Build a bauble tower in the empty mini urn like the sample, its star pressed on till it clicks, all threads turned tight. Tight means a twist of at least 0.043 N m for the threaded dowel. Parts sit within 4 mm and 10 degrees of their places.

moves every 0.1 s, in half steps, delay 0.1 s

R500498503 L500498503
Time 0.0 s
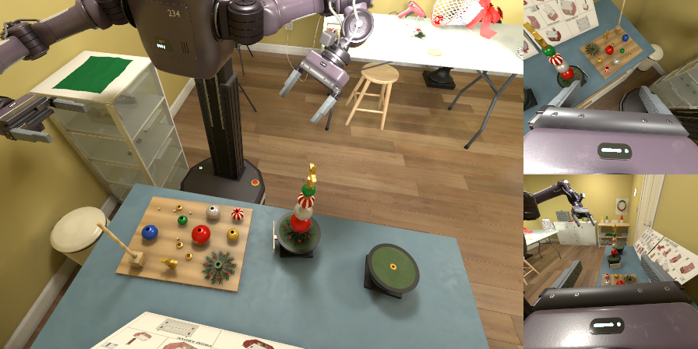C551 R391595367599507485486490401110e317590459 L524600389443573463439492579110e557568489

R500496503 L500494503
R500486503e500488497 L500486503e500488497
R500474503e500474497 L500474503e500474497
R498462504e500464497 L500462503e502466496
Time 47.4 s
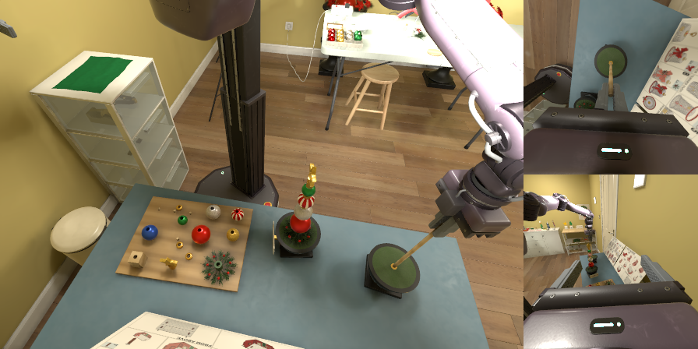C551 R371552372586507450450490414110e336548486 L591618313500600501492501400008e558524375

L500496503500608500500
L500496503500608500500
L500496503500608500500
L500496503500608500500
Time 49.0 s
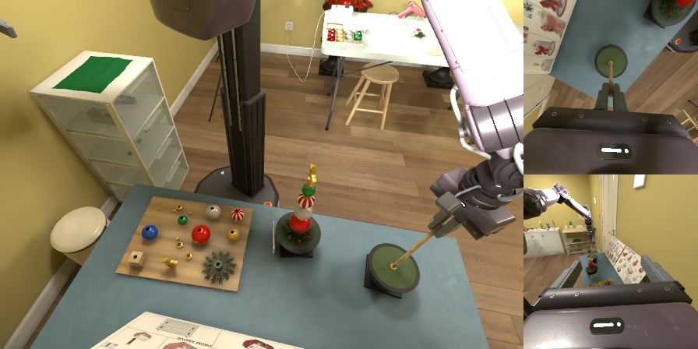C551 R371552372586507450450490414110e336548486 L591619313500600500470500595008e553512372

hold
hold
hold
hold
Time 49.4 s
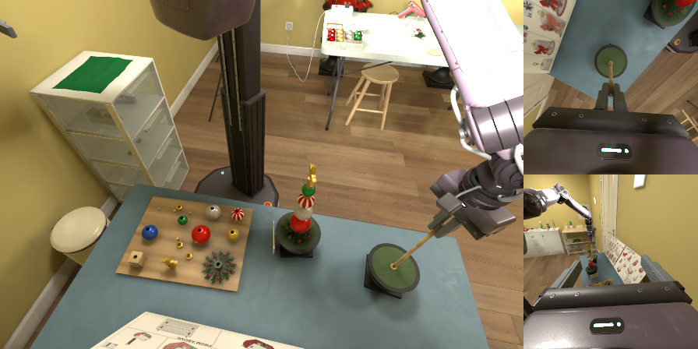C551 R371552372586507450450490414110e336548486 L591619313500600501469499595009e553512372

L499498506
L499498506500492500500
L501498504500454500500
L501498504498414501500e513524508
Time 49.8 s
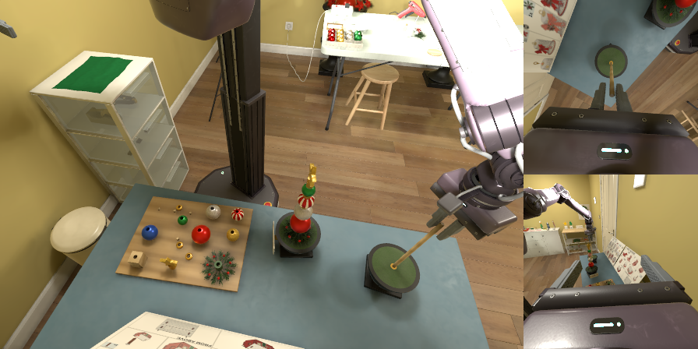C551 R371552372586507450450490414110e336548486 L591618312500600500466500594018e553512372

L501498504500396500500
L498498504500394500500
L499500506500392500500
L499498506500392500500
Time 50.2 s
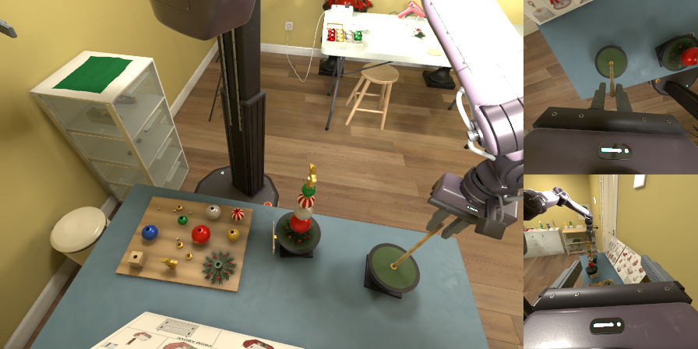C551 R371552372586507450450490414110e336548486 L591618312500600500412500548018e555516374

L499498506500394500500
L500498503500394500500
L500498503500392500500
L501498504500392500500
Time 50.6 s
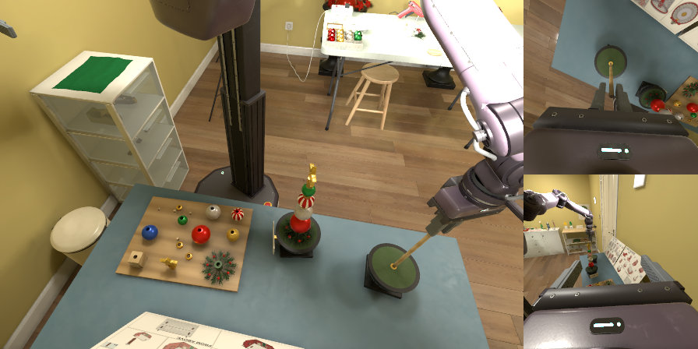C551 R371552372586507450450490414110e336548486 L591618312500600500405500469018e557519375

L500498503500392500500
L498498504500392500500
L499498506500394500500
L499498506501394502500
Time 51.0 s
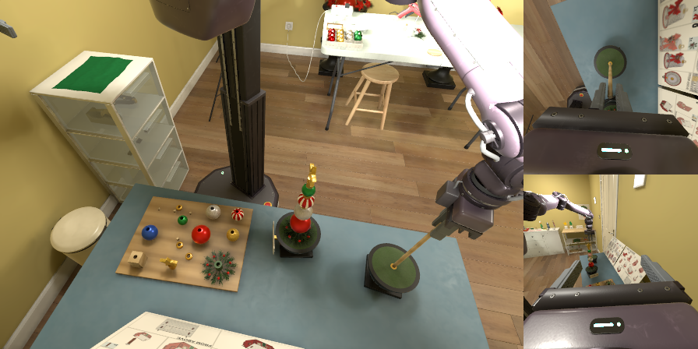C551 R371552372586507450450490414110e336548486 L591618312500600500458500409018e557522376

L500498503501392502500
L500498503500392500500
L500498503500392500500
L499498506500392500500
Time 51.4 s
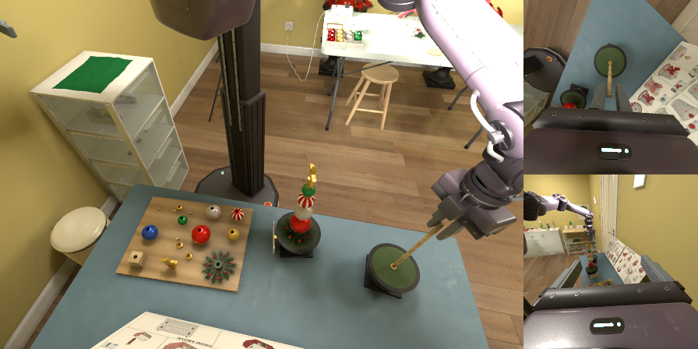C551 R371552372586507450450490414110e336548486 L591618312500600500538500407018e558524376

L498498504500392500500
L501496504500392500500e498520497
L501498504501392502500
L498498504501394502500
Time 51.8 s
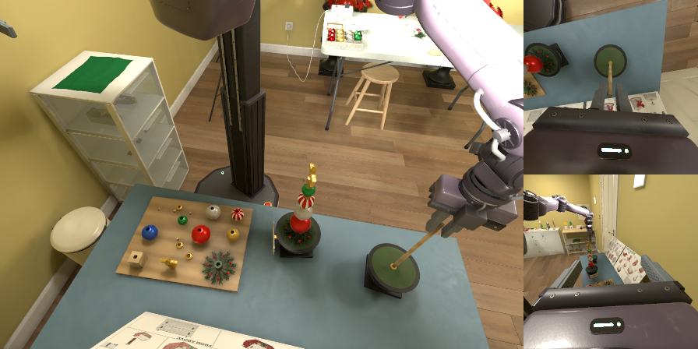C551 R371553373586507450450490414110e336548486 L591618313500600500594500465018e558527376

L498498504502394499500
L497498502500400500500
L500498503500438500500
L501498504500478500500
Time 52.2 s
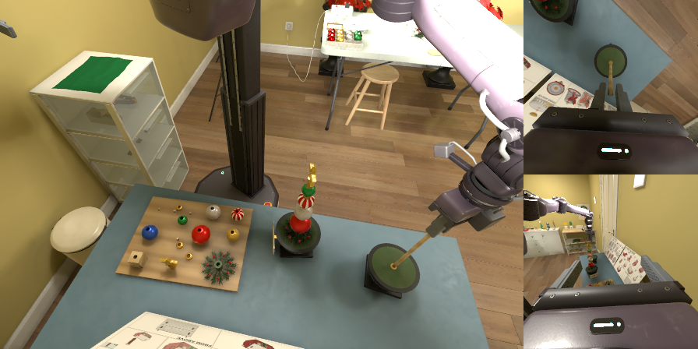C551 R371552372586507450450490414110e336548486 L591618312500600500591500542018e558529376

hold
L498498504500500500489
hold
hold
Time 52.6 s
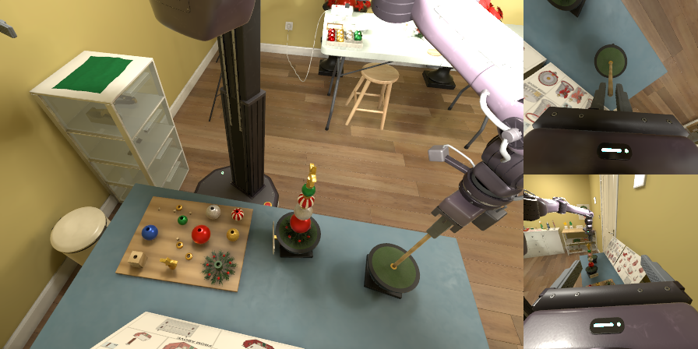C551 R371552372586507450450490414110e336548486 L591618313500600500586500551018e558529376

L500496503
hold
hold
L501496504498500501497
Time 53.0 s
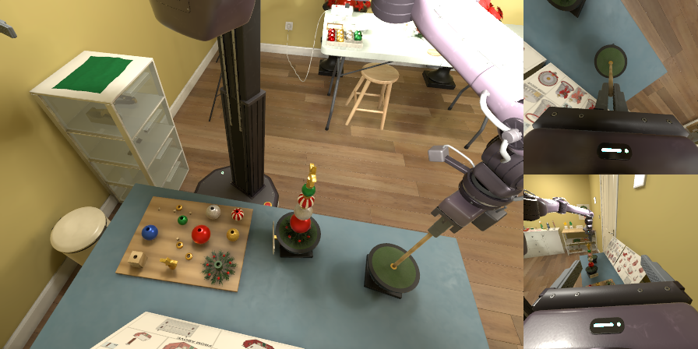C551 R371552372586507450450490414110e336548486 L591618312500600501586500551008e558529376

hold
hold
L500496503499546498500
L500496503499592498500
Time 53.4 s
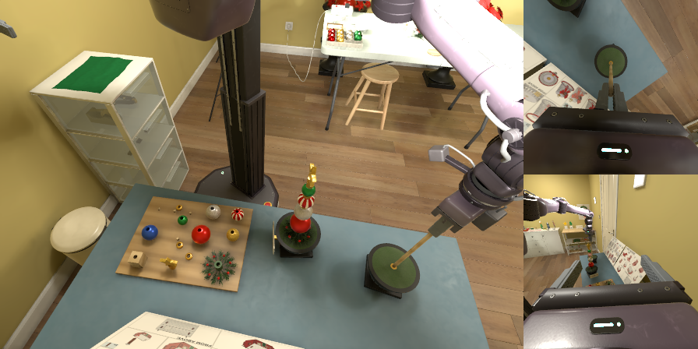C551 R371552372586507450450490414110e336548486 L591618313500600500586500551008e558529376

L501496504498606501500
L501496504498608501500
L501496504499608498500
L501496504499608498500
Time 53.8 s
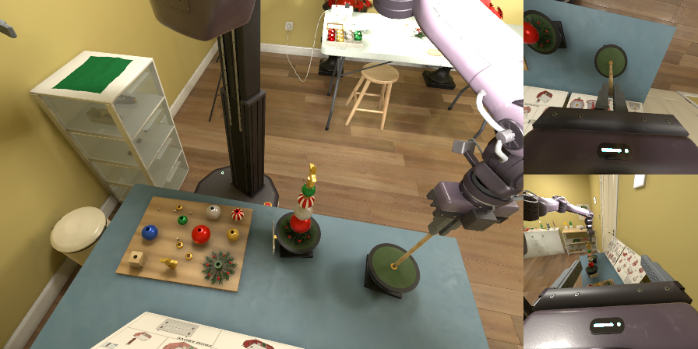C551 R371552372586507450450490414110e336548486 L591618312500600500598500478008e558527376

L501496504500608500500e496502491
L501496504500606500500
L501496504499608498500
L501496504499608498500
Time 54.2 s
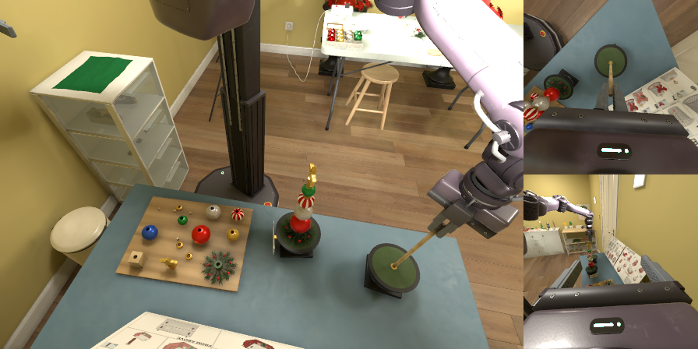C551 R371552372586507450450490414110e336548486 L591618312499600500551501414008e558526376

L501496504499608498500
L500496503499608498500
L501496502499608498500
L500496503500608500500
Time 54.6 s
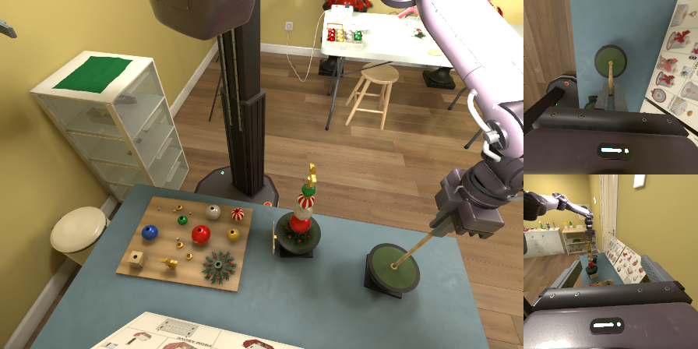C551 R371553372586507450450490414110e336548486 L591618313500600500472500404008e558523376

L500496503500608500500e495498494
L500496503500608500500
L500496503500606500500
L500496503497608500500
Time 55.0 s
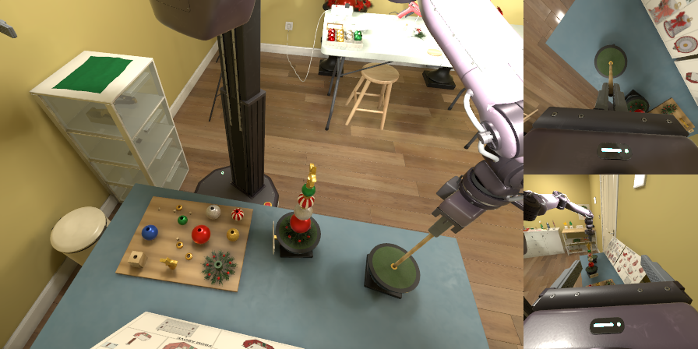C551 R371552372586507450450490414110e336548486 L591618313500600501410500456008e557521375

L500496503497608500500
L500496503499608498500
L500496503500608500500
L501496502500608500500e491490491
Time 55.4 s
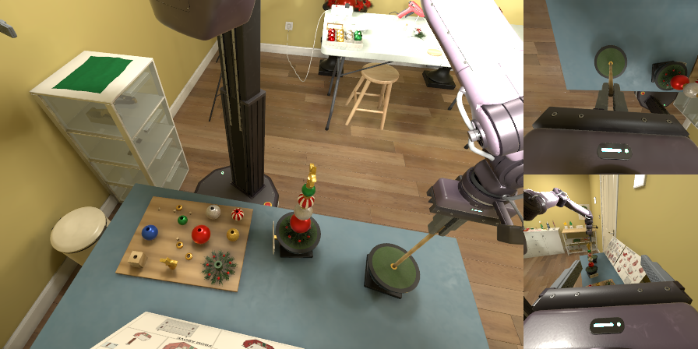C551 R371552373586507450450490414110e336548486 L591618313500600500406500535008e556516374

L501496502499606498500
L501496504499600498500
L501496504499562498500
hold
